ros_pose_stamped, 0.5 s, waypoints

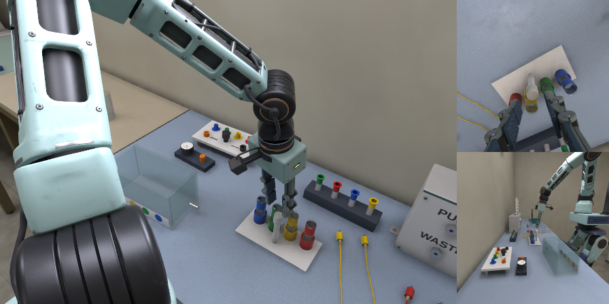R 439 17 912, 19 -5 -98, 23 97 0, 38. Base. Camera -39 -191 1443, 64 46 -62, 60 -80 2
pose: {position: {x: 0.4390, y: 0.0167, z: 0.9117}, orientation: {x: 0.114, y: 0.989, z: -0.012, w: 0.097}}
gripper: {position: 0.0379}
base: {forward: 0.0000, left: 0.0000, turn_left: 0.000}

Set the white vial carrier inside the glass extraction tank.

pose: {position: {x: 0.4457, y: 0.0147, z: 0.8610}, orientation: {x: 0.115, y: 0.989, z: -0.012, w: 0.097}}
base: {forward: -0.0001, left: 0.0003, turn_left: 0.000}
